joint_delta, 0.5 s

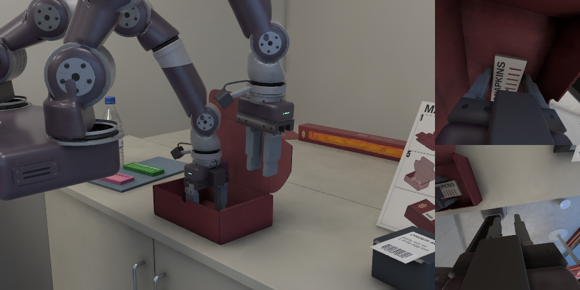R joints 38 24 1 128 7 29 -44, 312 -369 201, 1 7 -100, 0 -100 -7, 30. L joints -43 57 19 76 0 28 -48, 391 -120 17, 0 1 -100, -100 2 0, 70. Torso joints 879. Base. Camera -388 -1042 486, 64 73 -25, 75 -66 -1

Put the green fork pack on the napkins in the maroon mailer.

L501382489570501558498503 B500500500
